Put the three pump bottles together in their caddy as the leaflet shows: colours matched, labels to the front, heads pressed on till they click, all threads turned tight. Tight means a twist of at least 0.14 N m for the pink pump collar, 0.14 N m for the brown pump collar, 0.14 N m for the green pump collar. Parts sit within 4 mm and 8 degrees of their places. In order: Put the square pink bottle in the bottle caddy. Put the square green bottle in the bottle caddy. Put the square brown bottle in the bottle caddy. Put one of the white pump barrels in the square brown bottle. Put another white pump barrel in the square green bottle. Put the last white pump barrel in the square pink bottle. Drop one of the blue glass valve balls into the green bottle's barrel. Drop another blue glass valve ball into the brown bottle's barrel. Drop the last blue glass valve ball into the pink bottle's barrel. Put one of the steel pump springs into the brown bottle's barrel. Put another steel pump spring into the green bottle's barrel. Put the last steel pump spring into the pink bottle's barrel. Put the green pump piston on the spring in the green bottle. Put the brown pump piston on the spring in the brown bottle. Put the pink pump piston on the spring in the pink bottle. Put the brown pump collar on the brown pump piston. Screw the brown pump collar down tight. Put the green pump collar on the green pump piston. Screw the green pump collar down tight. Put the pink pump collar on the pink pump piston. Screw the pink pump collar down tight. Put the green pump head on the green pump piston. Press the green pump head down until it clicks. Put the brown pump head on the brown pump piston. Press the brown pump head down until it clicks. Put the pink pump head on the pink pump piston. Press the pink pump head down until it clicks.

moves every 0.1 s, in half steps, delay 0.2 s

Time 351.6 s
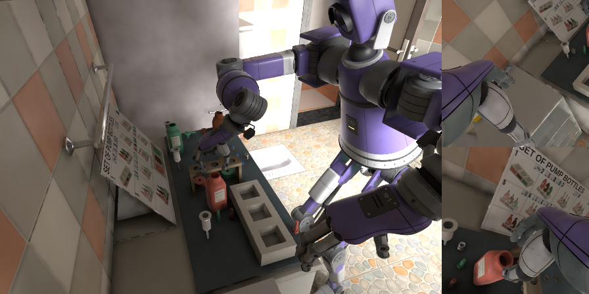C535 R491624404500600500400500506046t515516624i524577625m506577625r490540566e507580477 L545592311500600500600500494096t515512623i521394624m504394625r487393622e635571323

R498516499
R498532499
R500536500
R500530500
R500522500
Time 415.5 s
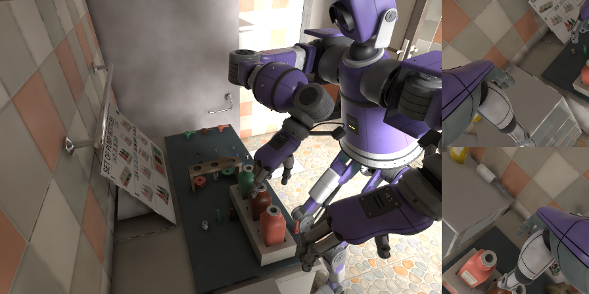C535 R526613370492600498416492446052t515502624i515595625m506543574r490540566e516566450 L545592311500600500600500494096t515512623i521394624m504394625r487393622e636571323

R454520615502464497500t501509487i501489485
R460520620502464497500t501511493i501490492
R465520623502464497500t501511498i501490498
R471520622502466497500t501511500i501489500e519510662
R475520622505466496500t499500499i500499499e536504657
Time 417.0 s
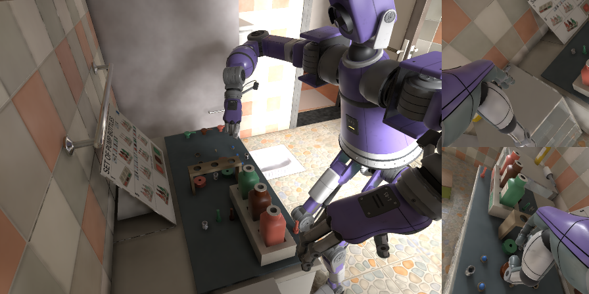C535 R510637463500600499488499401012t517527606i518565608m506543574r490540566e540575553 L545592311500600500600500494096t515512623i521394624m504394625r487393622e635571323

R500566516t500502500i500498499m500500499r500500499
R500544504t501500501i500502501m500500501r500500501
R500520500
R502506501
R500500500
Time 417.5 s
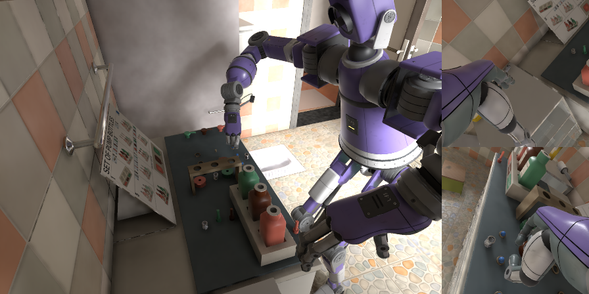C535 R510654471500600500494500400010t518529606i518564608m506543574r490540566e542577555 L545592311500600500600500494096t515512623i521394624m504394625r487393622e635571323

hold
R500504500
R500520500
R500538500
R498542499
R498536499
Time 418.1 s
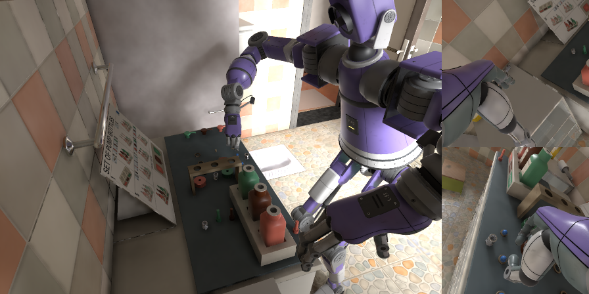C535 R510656471500600500494500400010t518529607i518565608m506543574r490540566e542578554 L545592311500600500600500494096t515512623i521394624m504394625r487393622e635571323

R500528500
R502518501
R500510500
hold
R500500500
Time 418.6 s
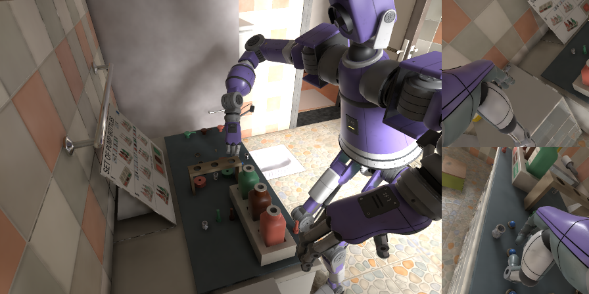C535 R510664471500600500494500400010t518529607i518565608m506543574r490540566e539580552 L545592311500600500600500494096t515512623i521394624m504394625r487393622e635571323

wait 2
R500500500
R500502500
R500508500
R500512500
R500512500
R500510500e493496496
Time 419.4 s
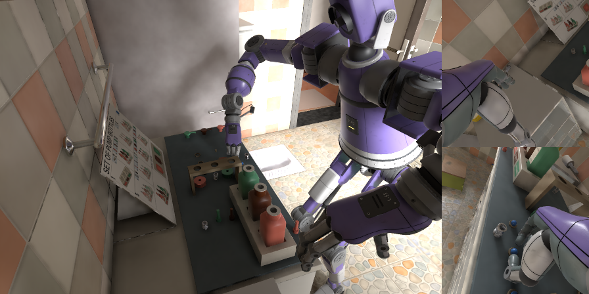C535 R510665471500600500494500400010t518529607i518565608m506543574r490540566e539581552 L545592311500600500600500494096t515512623i521394624m504394625r487393622e635571323

R500500500e500500500
Rt499500500
hold
hold
hold
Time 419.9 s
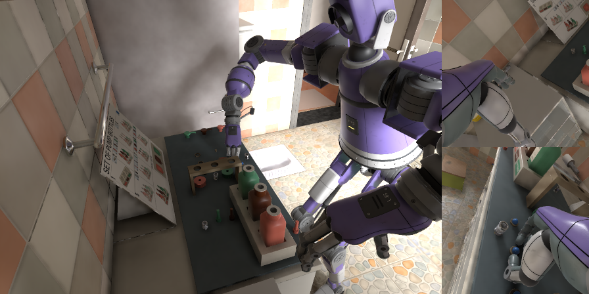C535 R510667471500600500494500400011t518529607i518565608m506543574r490540566e538581552 L545592311500600500600500494096t515512623i521394624m504394625r487393622e635571323

hold
Ri499500500
R501496503
R501494503
R500494500
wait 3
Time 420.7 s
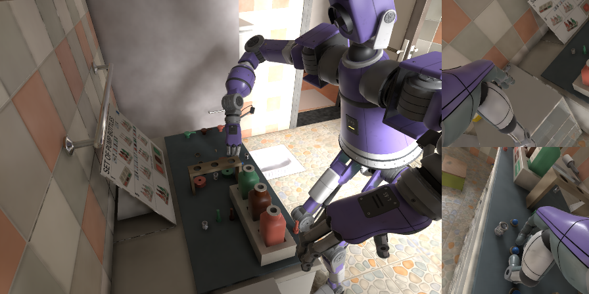C535 R510666471500600500494500400011t517529607i517565608m506543574r490540566e539581552 L545592311500600500600500494096t515512623i521394624m504394625r487393622e635571323

Rt501505500i501495500
hold
Rt500504500i501495500
Ri501495500
Ri500495500
Rt500502500i500495500
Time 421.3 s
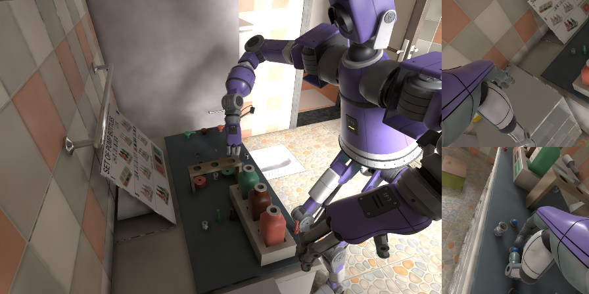C535 R510666471500600500494500400004t518533607i518560608m506543574r490540566e539581552 L545592311500600500600500494096t515512623i521394624m504394625r487393622e635571323

Rt500503500i500495500
Rt500499499i500499499
Rt501501498i501497498m500500499r500500498
Rm500500497r500500497
Rt500502499r500500497
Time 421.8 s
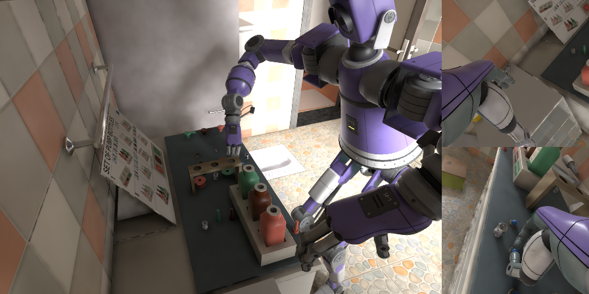C535 R510665471500600500494500400001t517534607i518556609m506543574r490540566e539581552 L545592311500600500600500494096t515512623i521394624m504394625r487393622e635571323

Rm500500497r500500497
Rm500500497
Rr500501498
hold
R499498502
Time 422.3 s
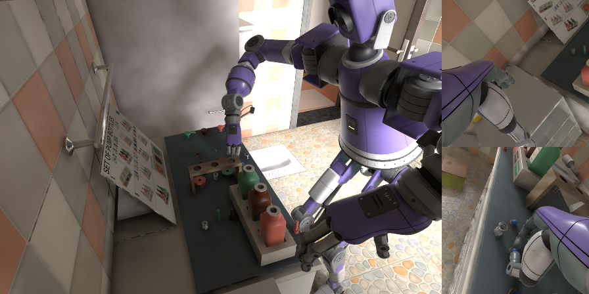C535 R510666471500600500494500400000t518534606i519556608m506543569r490541562e539581552 L545592311500600500600500494096t515512623i521394624m504394625r487393622e635571323

R499492502
R505490503
R513494505
R519498507
R521502508
